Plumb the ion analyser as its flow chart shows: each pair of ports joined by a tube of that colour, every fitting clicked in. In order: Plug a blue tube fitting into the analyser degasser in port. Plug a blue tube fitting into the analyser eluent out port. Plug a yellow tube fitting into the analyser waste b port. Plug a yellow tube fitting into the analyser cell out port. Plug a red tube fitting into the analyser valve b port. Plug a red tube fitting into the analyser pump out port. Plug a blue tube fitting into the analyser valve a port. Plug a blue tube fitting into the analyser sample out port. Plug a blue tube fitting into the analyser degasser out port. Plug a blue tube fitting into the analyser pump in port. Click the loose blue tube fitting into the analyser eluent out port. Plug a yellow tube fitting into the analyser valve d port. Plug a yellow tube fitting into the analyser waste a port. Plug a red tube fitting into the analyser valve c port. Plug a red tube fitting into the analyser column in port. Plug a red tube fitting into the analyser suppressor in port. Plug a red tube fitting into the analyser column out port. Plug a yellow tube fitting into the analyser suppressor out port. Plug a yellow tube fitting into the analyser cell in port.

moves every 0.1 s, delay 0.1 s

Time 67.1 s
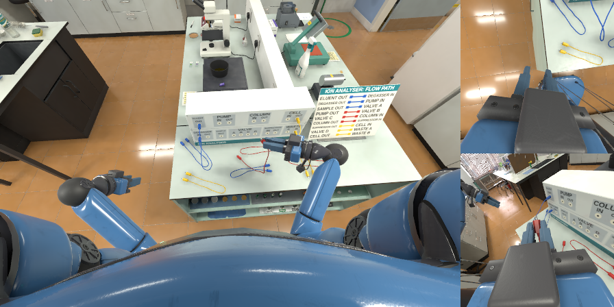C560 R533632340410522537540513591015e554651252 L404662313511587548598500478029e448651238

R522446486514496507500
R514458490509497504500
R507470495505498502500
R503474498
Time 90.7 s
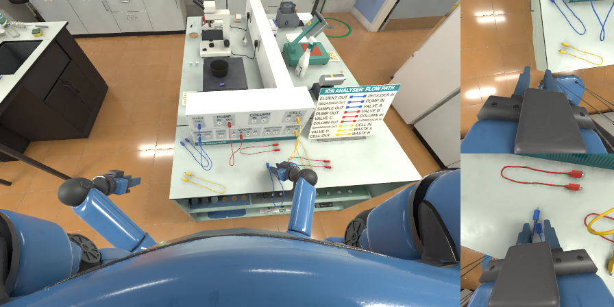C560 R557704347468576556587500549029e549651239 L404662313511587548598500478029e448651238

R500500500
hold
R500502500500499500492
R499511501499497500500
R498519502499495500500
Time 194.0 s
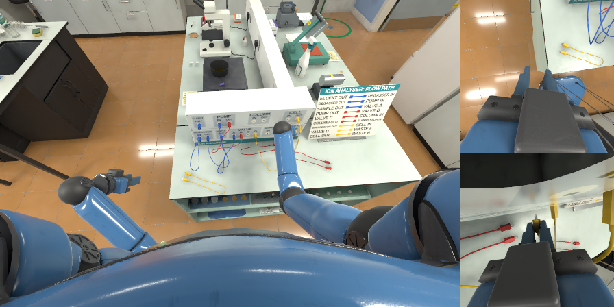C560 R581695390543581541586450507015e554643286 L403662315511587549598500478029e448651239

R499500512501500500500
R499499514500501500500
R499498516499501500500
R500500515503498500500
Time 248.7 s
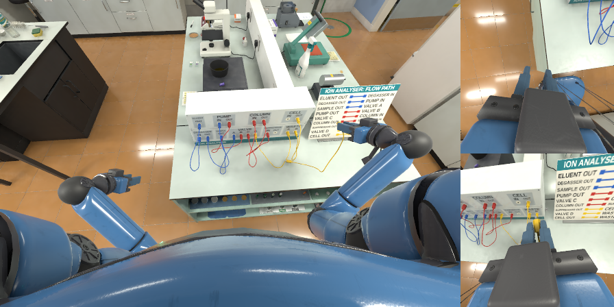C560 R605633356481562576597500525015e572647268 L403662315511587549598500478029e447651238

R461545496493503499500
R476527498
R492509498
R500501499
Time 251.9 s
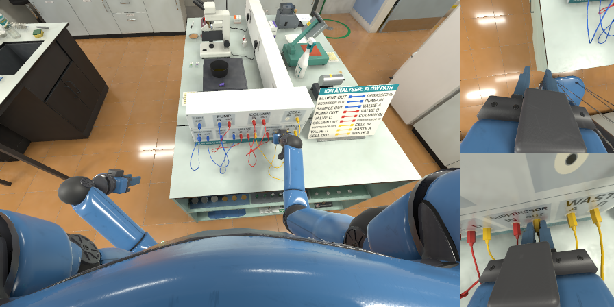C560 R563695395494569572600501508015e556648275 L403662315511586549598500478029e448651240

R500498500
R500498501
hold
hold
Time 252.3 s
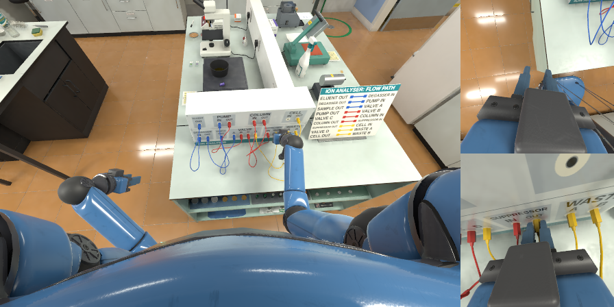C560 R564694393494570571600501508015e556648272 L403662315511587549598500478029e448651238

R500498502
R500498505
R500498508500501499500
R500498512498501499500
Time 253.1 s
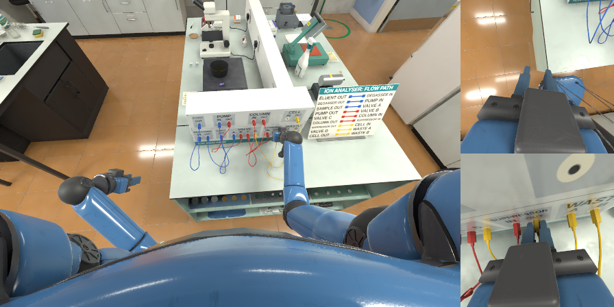C560 R563694395494573568600501508015e556647277 L403662315511586549598500478029e448651240

R500501514513500501500
R500501514505500500500
R500500512496501499500
R501499505494500499500
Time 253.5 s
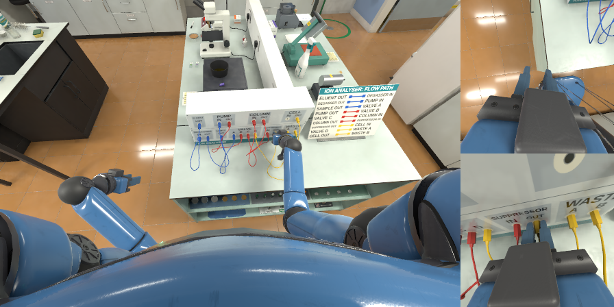C560 R563694396494564576600501508015e556649273 L403662315511586549598500478029e448651240

R501499498497500500500
R500499497
R500499497500500500500
hold
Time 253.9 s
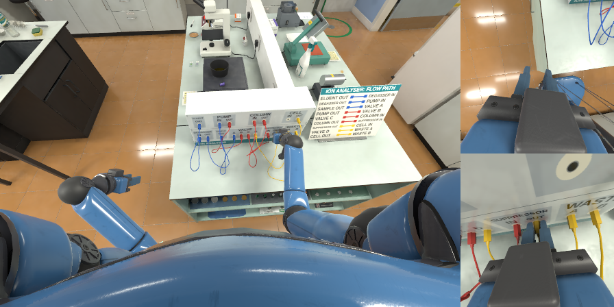C561 R564694393494569572600500507015e556648271 L403662314511587549598500478029e447651238

hold
R500499497500500500514
hold
hold
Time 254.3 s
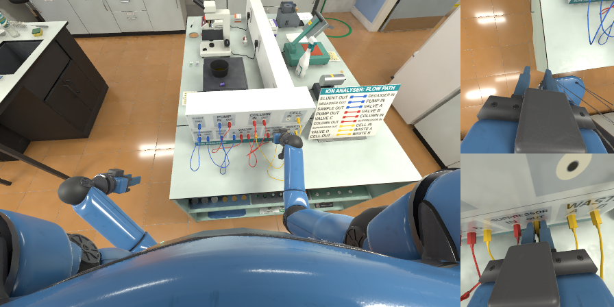C560 R564694393494569572600500508015e556648272 L403662314511587549598500478029e448651238

hold
hold
hold
R500500499
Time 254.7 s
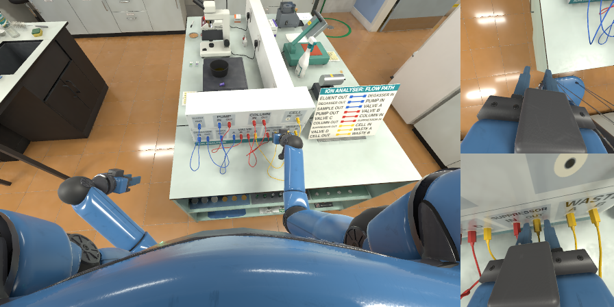C560 R564694393494569572600500508029e556648272 L403662315511587549598500478029e448651239

R501494492
R502485483
R503478473500497500500
R505474467499494500500
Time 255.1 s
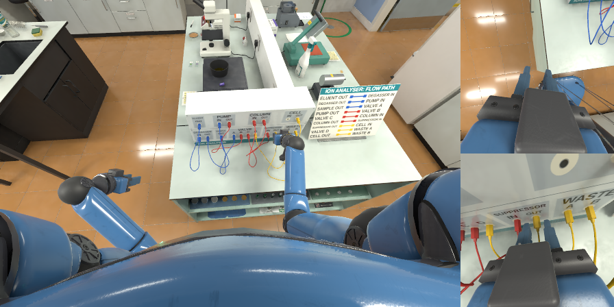C560 R564691389494569572600500507029e555649267 L403662314511587549598500478029e448651238

R510469462499492500500
R515465460499490500500
R524468461499487499500
R532476463498485499500
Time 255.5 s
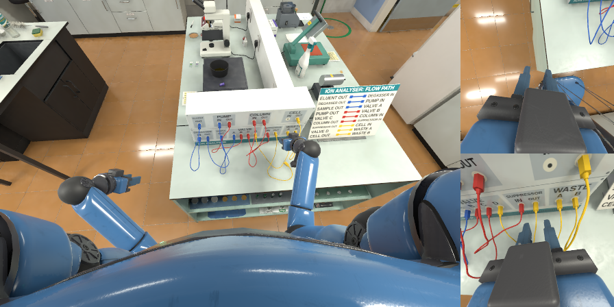C560 R568677373486570570598500519029e555651257 L403662315511587549598500478029e448651239

R540491466498484500500
R544507469498484500500
R539525474499485499500
R528540479499486499500
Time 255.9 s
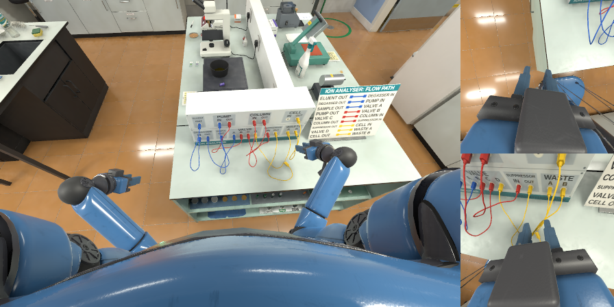C560 R587674356470572563590500543029e559651257 L403662315511587549598500478029e448651238

R509550488498489500500
R492552499499492500500
R480544508
R476532513
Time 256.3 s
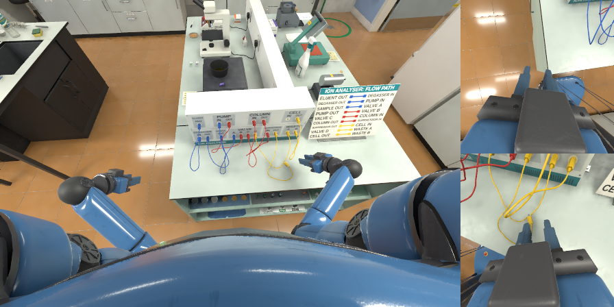C560 R589693352461572557583501556029e560650258 L403662315511587549598500478029e447651239

R480521511
R487511507
R494504503
hold
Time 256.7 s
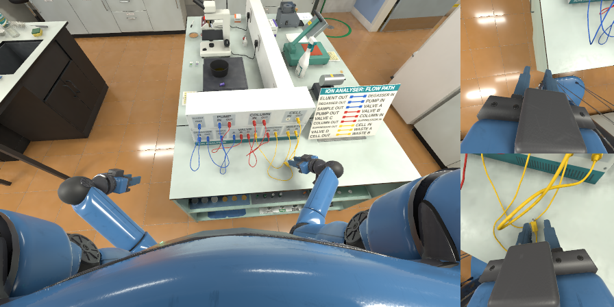C560 R581703357461573556582500557029e559651259 L403662315511587549598500478029e448651238

R500500500
hold
R499500500
R497503500499498499500
R495507500499497498500
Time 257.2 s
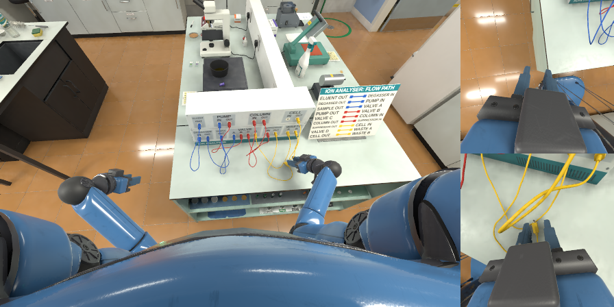C560 R580704357461573556582500557029e559651259 L403662315511587549598500478029e448651238

R494510500500497499500
R494512499500497501500
R497514499
R499516499
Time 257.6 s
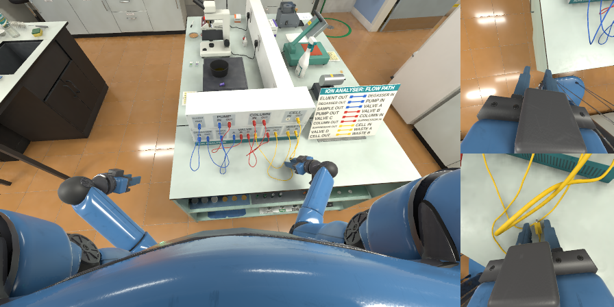C560 R578709357459573554580500561029e559650260 L403662315511587549598500478029e448651238

R500512499
R500506500
hold
hold
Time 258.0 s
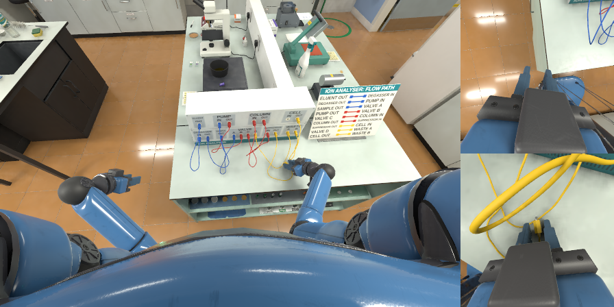C560 R578713357459573554580500561029e560650260 L403662315511587549598500478029e448651238

R500499500500500500472
hold
hold
hold
hold
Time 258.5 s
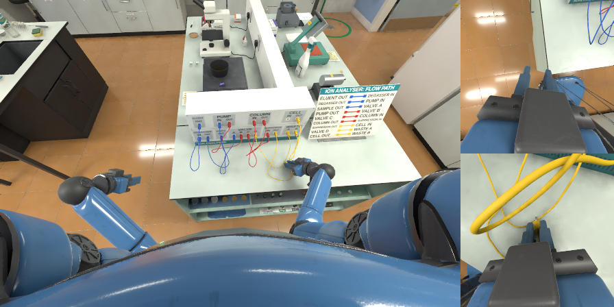C560 R578713357459573554580500561013e560650260 L403662315511587549598500478029e448651238

hold
R500498500
R500485500
R500473500
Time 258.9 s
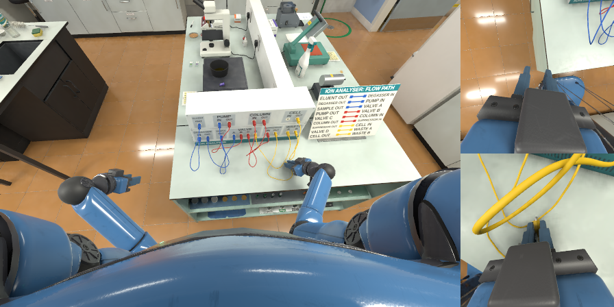C560 R578712357459573554580500561013e560650260 L403662315511587549598500478029e448651238

R500479499
hold
hold
hold
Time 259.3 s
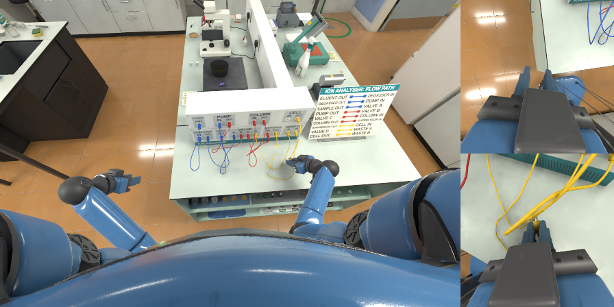C560 R578705357459573554580500561013e559651259 L403662315511587549598500478029e448651239

R503497495
R505493486
R507485471
R509475461
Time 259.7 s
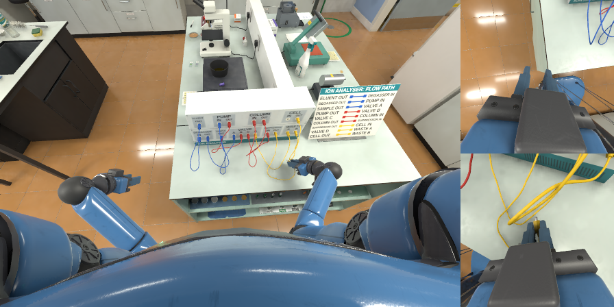C560 R580702350459573554580500560013e556651254 L403662314511587549598500478029e447651238

R507463462
R503454471500501500500
R496449489500507500500
R489448509500513500500
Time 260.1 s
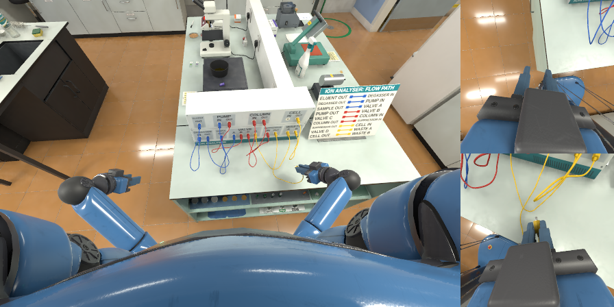C560 R581683338462573556583500556013e550651247 L403662315511587549598500478029e448651239

R485454527500517500500
R484462540501520501500
R486474550501521501500
R490485555501520500500
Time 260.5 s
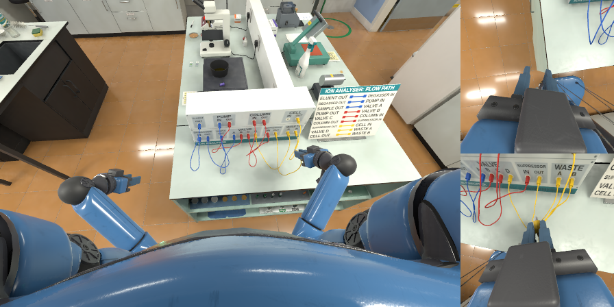C560 R576667351477574564594500534013e552651247 L403662315511587549598500478029e448651239

R494495559501517500500
R498502559501514500500
R501504554501509500500
R502504545501505500500
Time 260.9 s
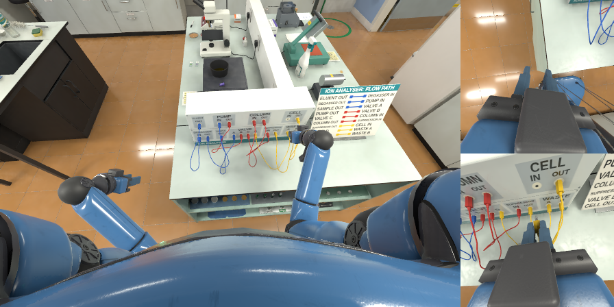C560 R573666376493573568599500511013e556650262 L403662315511587549598500478029e448651238

R502502531
R502500519
R501500508
hold
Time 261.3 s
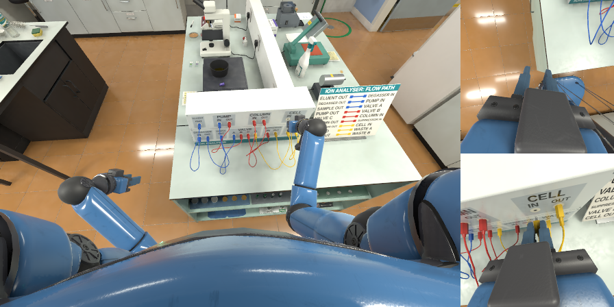C560 R574666389495573569600500508013e559648274 L403662315511587549598500478029e448651238

hold
hold
hold
R500500505
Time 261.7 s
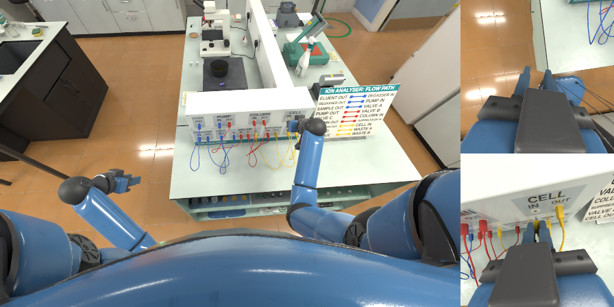C560 R574666389495573569600500508013e559648274 L403662315511587549598500478029e448651238

R500499510
R499499513501500500500
R499500513502500500500
R499500514505500500500
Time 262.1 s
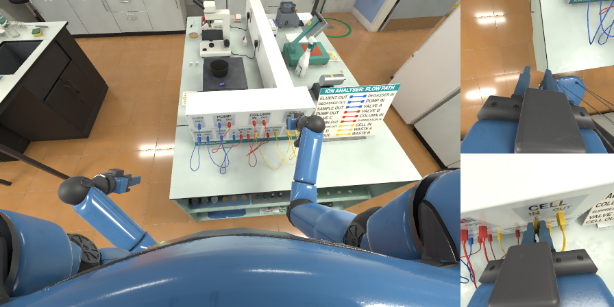C560 R574667393495572569600500508013e559647277 L403662315511587549598500478029e448651239

R499501516506500500500
R500500515503500500500
R500499512499500500500
R500499505498500500500
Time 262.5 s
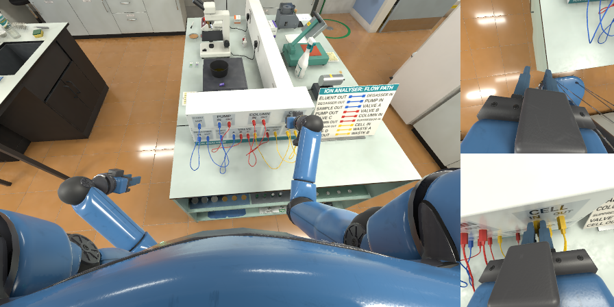C560 R573667396494571570600500508013e559646280 L403662315511586549598500478029e447651240

R501499499499500500500
R500500498
hold
hold
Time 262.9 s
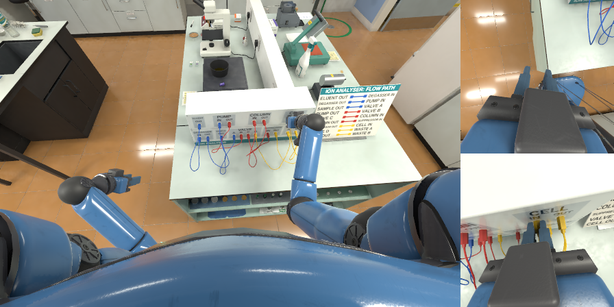C560 R574666394494572569600500508013e559646278 L403662314511587549598500478029e448651238

R500499499500500500500
hold
hold
R500499499500500500515
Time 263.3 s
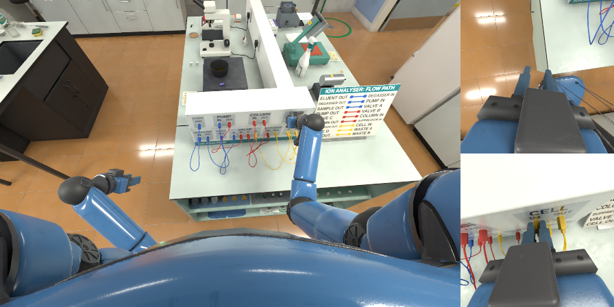C560 R574666394495572569600500508013e559646278 L403662314511587549598500478029e448651238

hold
hold
hold
hold
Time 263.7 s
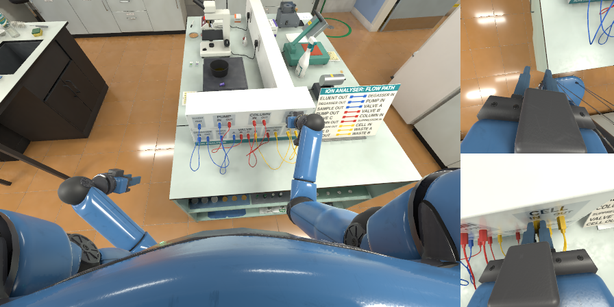C560 R574666394495572569600500508017e559646279 L403662315511587549598500478029e448651238

hold
R500496497
R500487492
R502480484499499500500
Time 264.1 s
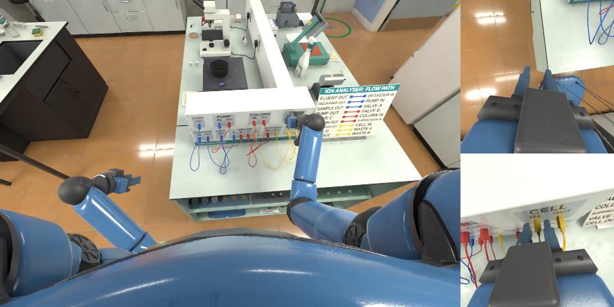C560 R574665393495572569600500508028e559646279 L403662315511587549598500478029e448651238

R503479472498497499500
R504483459497495498503
R507490447495493497500
R508498440493491497500
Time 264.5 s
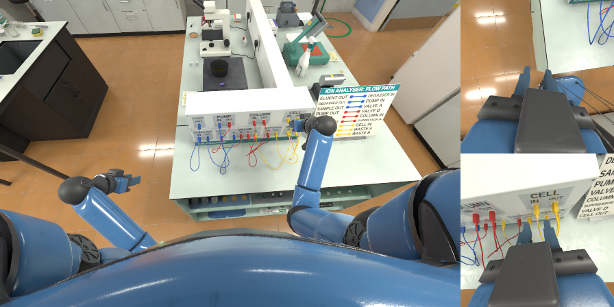C560 R575657379493575566599498513028e559648273 L403662315511587549598500478029e448651238

R508503438492490497500
R508507438492490497500
R508509438492491498500
R508510441493492499500
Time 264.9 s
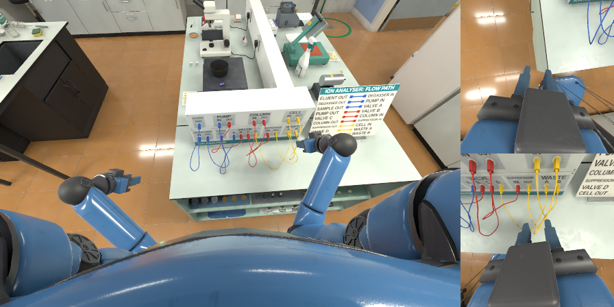C560 R579658352487582556596496528031e557651259 L403662315511587549598500478029e447651238

R507509447493493500500
R505508456494495501500
R503506470495497501500
R502504484
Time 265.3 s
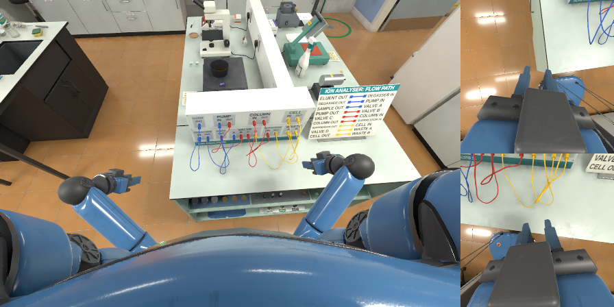C560 R582662329482586547593499536031e551651247 L403662315511587549598500478029e448651239

R501502493
hold
hold
hold
